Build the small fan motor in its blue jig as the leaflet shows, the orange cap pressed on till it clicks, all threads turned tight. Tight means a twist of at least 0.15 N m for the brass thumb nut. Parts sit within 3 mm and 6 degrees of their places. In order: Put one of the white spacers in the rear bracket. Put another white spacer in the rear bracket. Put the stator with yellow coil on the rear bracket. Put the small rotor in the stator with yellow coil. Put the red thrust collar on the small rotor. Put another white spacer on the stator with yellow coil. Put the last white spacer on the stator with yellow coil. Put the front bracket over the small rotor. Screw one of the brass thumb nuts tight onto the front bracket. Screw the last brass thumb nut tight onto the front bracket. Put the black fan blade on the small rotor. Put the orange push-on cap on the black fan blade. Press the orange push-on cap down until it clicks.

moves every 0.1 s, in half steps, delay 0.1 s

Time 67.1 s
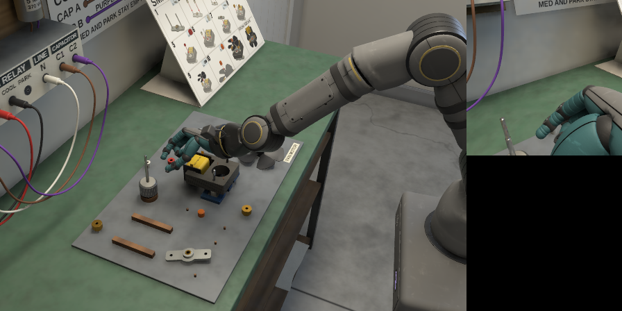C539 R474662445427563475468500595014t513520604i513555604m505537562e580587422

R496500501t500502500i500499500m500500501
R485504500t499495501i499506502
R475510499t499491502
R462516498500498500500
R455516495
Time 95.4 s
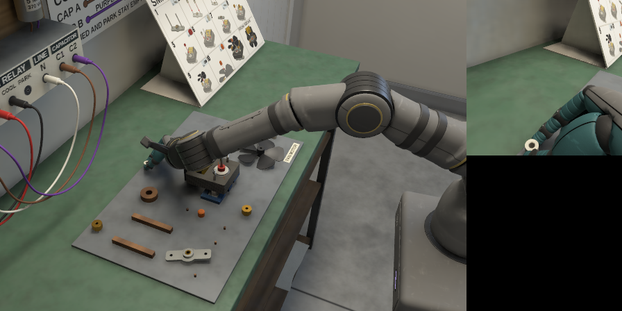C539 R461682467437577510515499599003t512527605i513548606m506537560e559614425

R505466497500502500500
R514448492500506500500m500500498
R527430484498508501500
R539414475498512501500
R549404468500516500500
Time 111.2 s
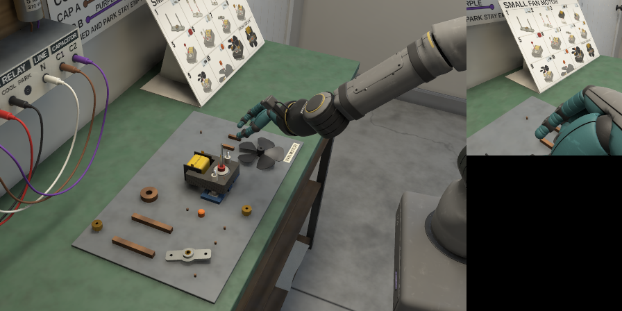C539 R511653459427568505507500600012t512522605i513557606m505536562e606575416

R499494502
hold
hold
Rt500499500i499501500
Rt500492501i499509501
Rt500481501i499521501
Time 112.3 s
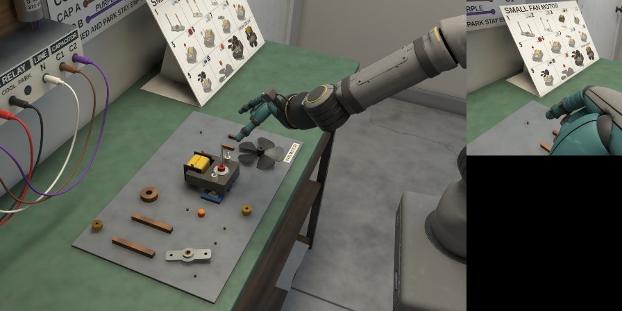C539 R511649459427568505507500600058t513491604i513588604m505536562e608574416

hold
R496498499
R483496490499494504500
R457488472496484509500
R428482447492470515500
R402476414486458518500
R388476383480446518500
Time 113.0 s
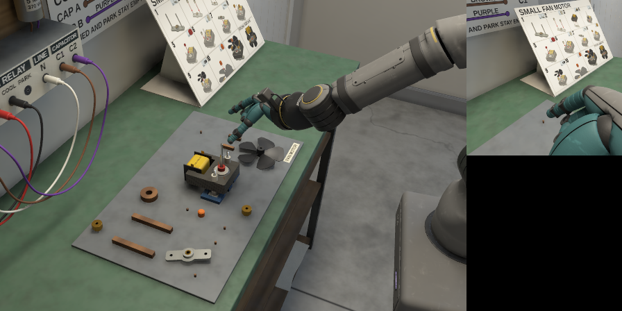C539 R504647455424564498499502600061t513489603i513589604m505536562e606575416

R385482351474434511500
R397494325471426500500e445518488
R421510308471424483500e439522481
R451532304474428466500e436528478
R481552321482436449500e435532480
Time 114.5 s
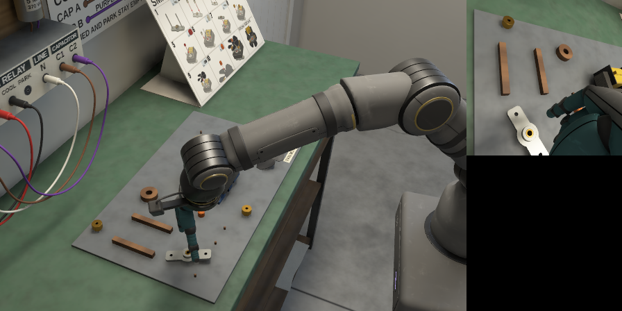C539 R488667397505595471470529591061t513489603i513589604m505536562e570597403

R496478530535522505500e486522485
R497486519522512504500
hold
hold
R501498502
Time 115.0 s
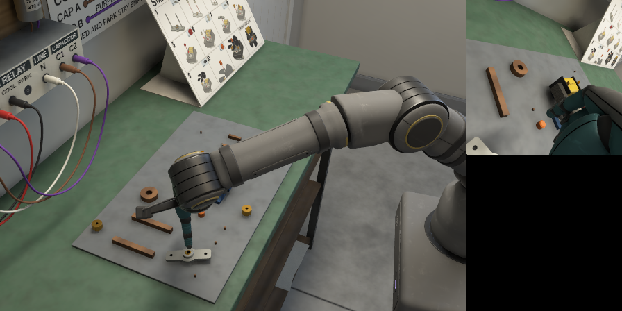C539 R487663405500600499488501599061t513489603i513589604m505536562e567601400

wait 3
R501500502
R501510502t500506501i500494501
R501524502500502500500t500509500i499489498
R501542502t500512495i500489495
R502554501t500513488i500489488
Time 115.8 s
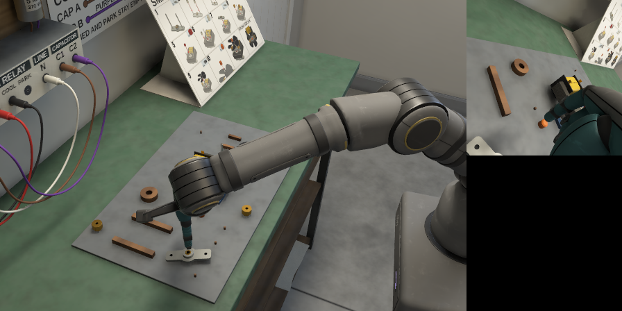C539 R487665405500600500489500599049t513496604i513580604m505536562e567601400

R502556501t500511487i500490488
R501550502t500507494i500496497
R501538502i500497499m500500498
R501526502t500502498i500498498m500501500
Rt500501499i500499498m500500499
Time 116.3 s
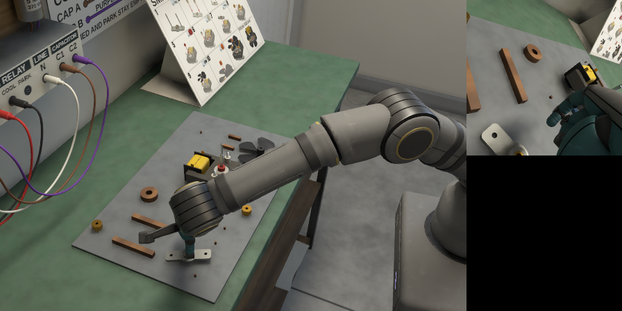C539 R487677405500600500489500599031t513510593i513569594m505536562e564605399

R501504502t500499498i500501498m500500501
Rt500500499i500500499
hold
Rt500501499
hold
R500502500499504498500
R502508499500506494500
R501514498499510490500
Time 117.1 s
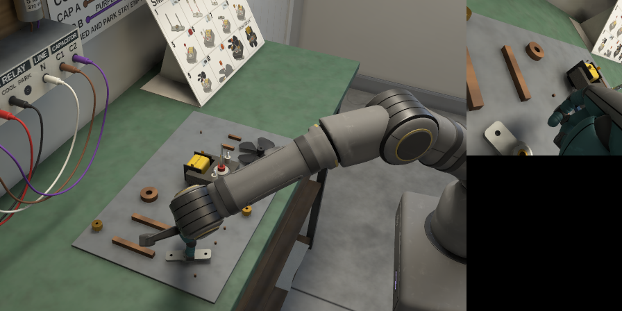C539 R487678405500600500490500599029t513511590i513568591m505537562e564606398

R501520496501514489500
R501524496501514489500
R503528497500510492500
R504524499
R502518501499502498500
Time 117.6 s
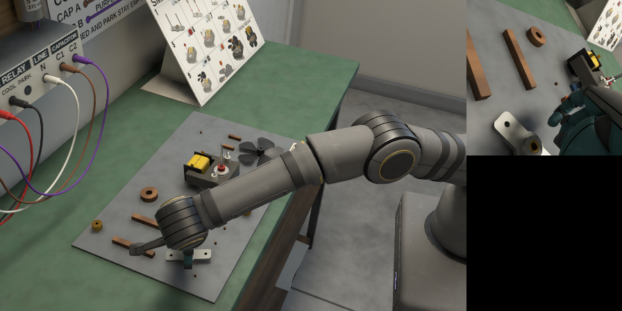C539 R487682404507600500498500600029t513511590i513568591m505537562e560614397

hold
R501504502
hold
hold
hold
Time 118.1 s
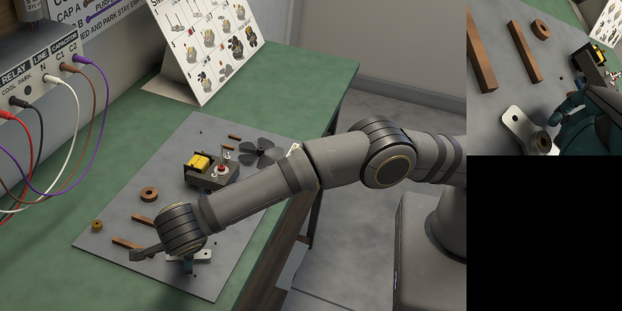C539 R488685404509600500500500600029t513511590i513568591m505537562e559616397

Rt500502500i500497500
R501498502t500505500i500495500
hold
Rt501504500i501495500
Ri501495500
Ri500495500
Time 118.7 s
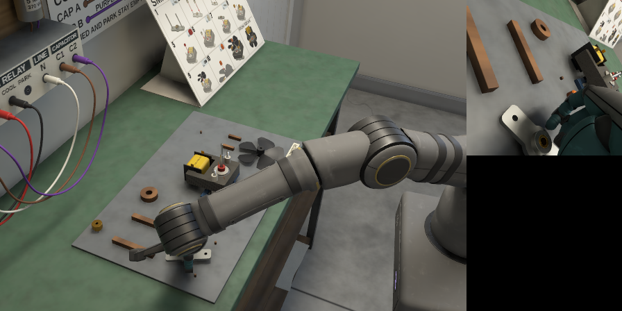C539 R488685404509600500499500600021t514516590i514562591m505537562e559616397

Rt500501500i500495500
Rt500502500i500495500
Rt500504500i500499500
Rt500502499i500498499
Rt500503499i501497499m500500498
Rt500504499i501495499
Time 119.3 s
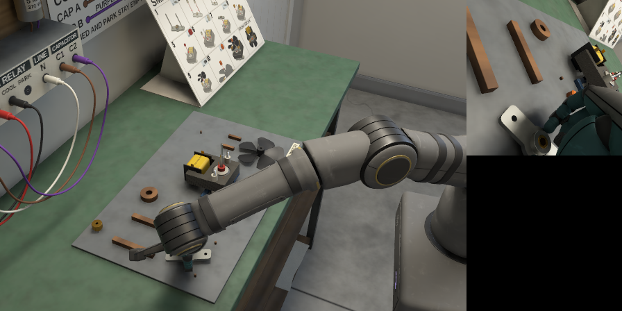C539 R488685404509600500499500600017t514518590i514557591m505537562e559616397

R501498502m500500497
R501490502
R502478506500498500500m500500498
R505460517500490500500i501494497
R508444531501482502500
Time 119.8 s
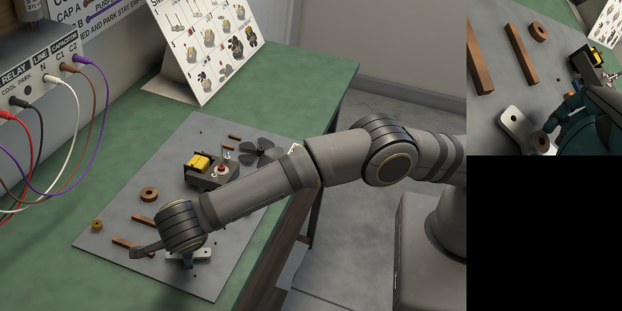C539 R488683404509600500499500600016t514519591i514557592m505537559e560615397

R512430546499472502500t500505498i501493497m500500498
R516422558499464502500
R518424566499458502500t500506497i501492496m500500498
R518432568499456502500
R518442568499456502500t501508497i502491496m500501498
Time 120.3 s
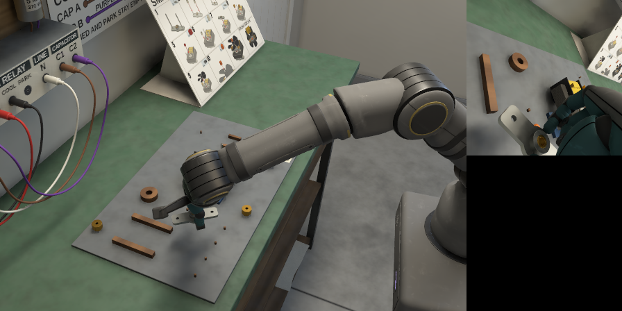C539 R490669414507600501477500597016t514519591i514557592m505537557e569597403

R518452568499456504500
R518458568499458504500t501509496i502489495
R518462568499458502500
R518464566499458502500t501510496i502488495m500500499
R518468568497458503500
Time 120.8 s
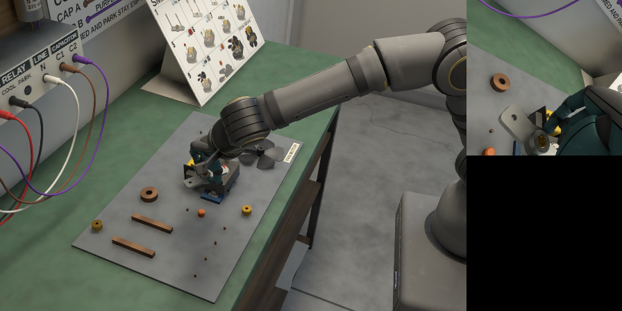C539 R494658429504600502446500584016t514519591i514557592m505538555e583584411

R518476568497456503500
R518486568496456501500
R518494566496458501500
R515500564497460503500
R514504558499464502500t500510496m500500499
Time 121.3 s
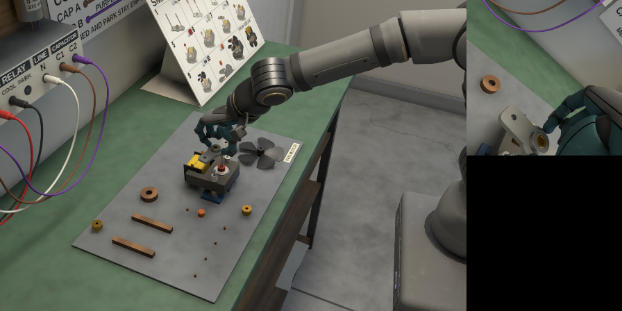C539 R499654445501600501419501558016t515519591i515557592m505538554e593579418

R511506547499470502500
R509504533498478501500
R506504521500486500500
R503502512
hold
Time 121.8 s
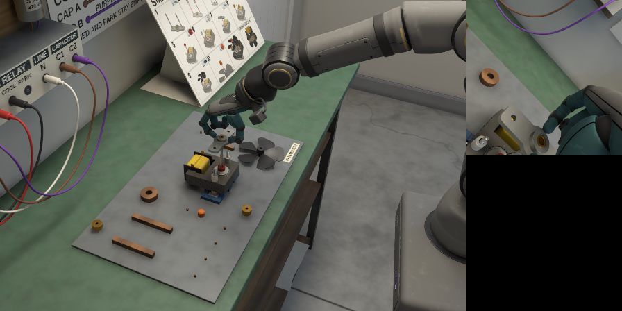C539 R501655453500600500409500542016t514519591i515557592m505538553e596578424

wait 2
R501502502502498501500
R500504500507498502500
R500508500506498500500
R500508500
R501512502502500499500
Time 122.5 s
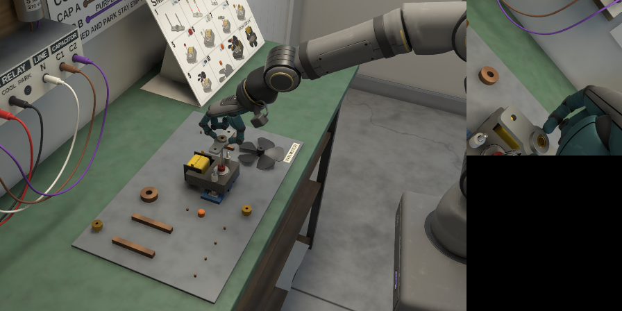C539 R501655453499600503409498541016t514519591i515557592m505538553e596578423

R501514502
R500520500
R500524500
R501526502
R501524502
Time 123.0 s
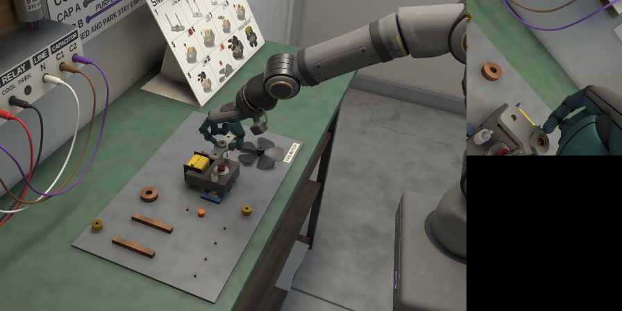C539 R501659453500600504409498541016t514519591i515557592m505538553e594579423

R498518501
R498516501
R501516502
R501516502
R501514502
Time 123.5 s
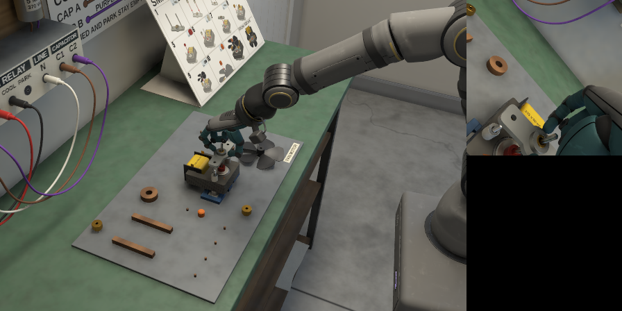C539 R501664454500600504409498541016t514519591i515557592m505538553e592580424

R500510500
R500506500
hold
hold
hold
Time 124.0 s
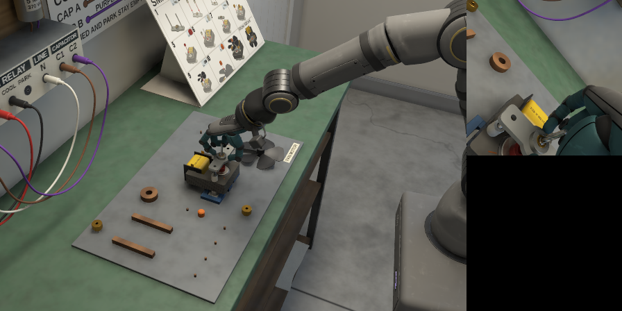C539 R501667454500600504409498541016t514519591i515557592m505538553e591580424

R501500502
R501502502
R501506502
R500508500
R500510500
R500510500
R501512502
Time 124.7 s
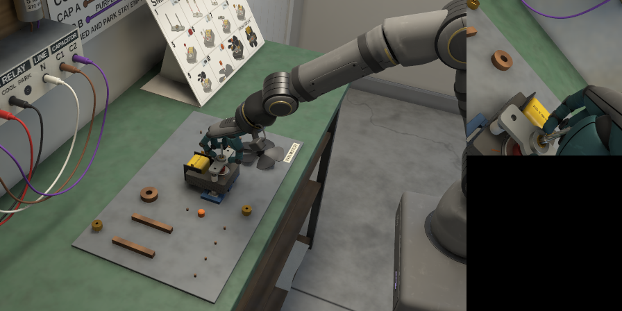C539 R501668454500600504409498541016t514519591i515557592m505538553e590581424

R498512501
R498510501
hold
hold
hold
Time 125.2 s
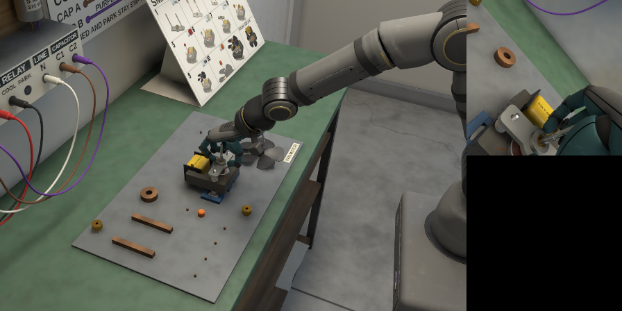C539 R501670454500600504409498541016t514519591i515557592m505538553e589581424

Rt500508497i501491496
Rt500503499i500497499
Rt500499500i500501500
Rt500498500i500502500
Rt500497500i500503500
R501500502t499495500i499506500m500499503
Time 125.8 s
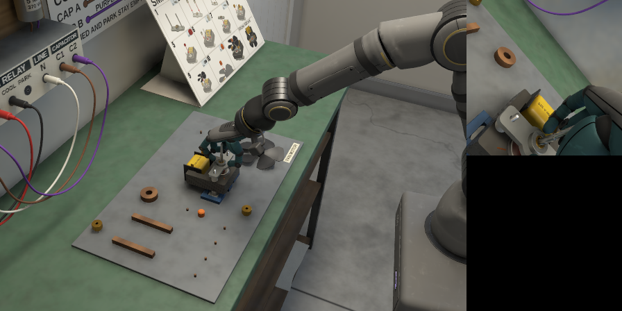C539 R501670453500600504409498541017t514518591i514558592m505538553e589581424

Ri499506499m500499506
Rt499498499m500499506
Rm500500505
Rm500500504
R500496500
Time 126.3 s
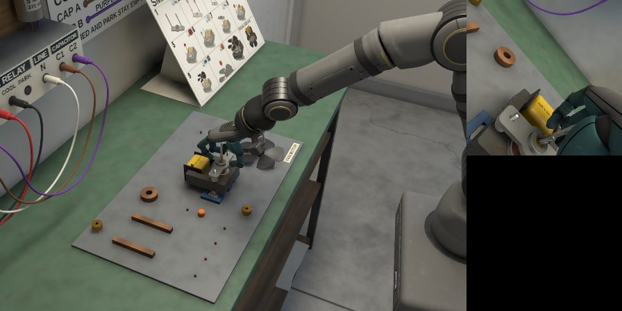C539 R501671454500600504409498541024t513514591i513565591m505536559e589581424

R500480500
R500460500
R500434500
R503418497500496500500
R509414487498482501500
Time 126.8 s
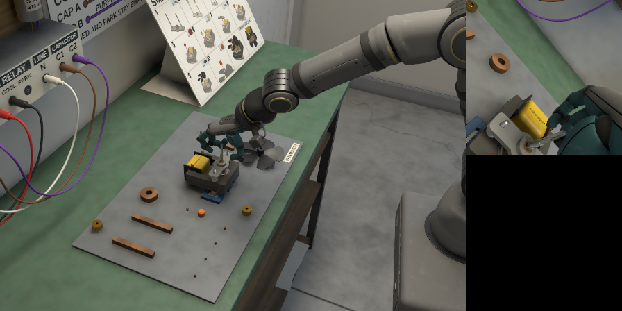C539 R501664453500600504409498541024t513514590i513565591m505536562e592580424

R518422474498470499500
R522448465498460499500
R525476460498456499500
R525506460496456499500
R525526460496456499500
